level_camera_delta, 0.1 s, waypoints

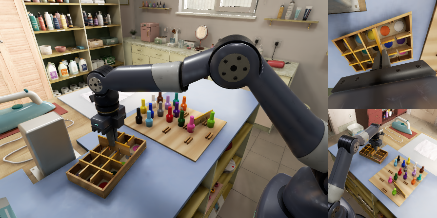R -165 413 474, 0 100 0, 43 0 90, 3. Base. Camera 492, 1 51 86, 100 -2 0

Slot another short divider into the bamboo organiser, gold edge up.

R501514500500498499501 B500500500
